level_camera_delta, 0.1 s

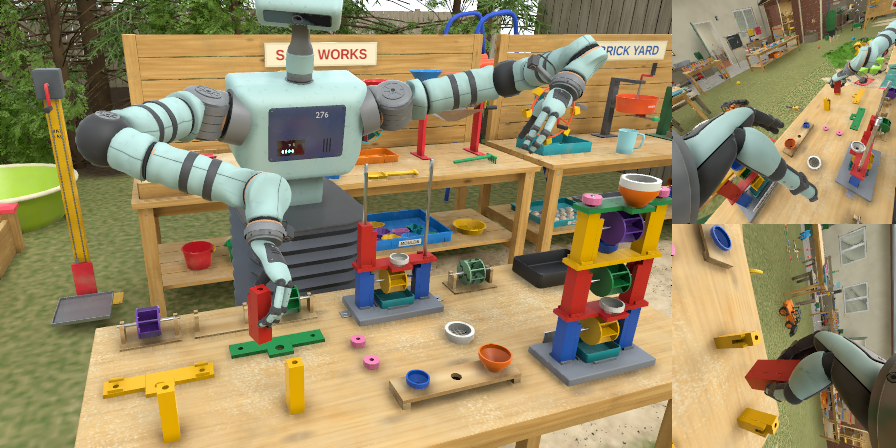R -116 436 710, -36 89 -27, 60 0 -80, 28, tips 12 19 104, 18 59 105, 3 60 106. L 372 213 999, -49 87 10, 21 0 98, 81, tips 13 10 103, 18 -89 104, 3 -90 105. Base. Camera 594, 0 37 93, 100 -1 0

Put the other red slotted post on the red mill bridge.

R531471533500483500485t503526491i499483495m500489497 L500500500 B500500500
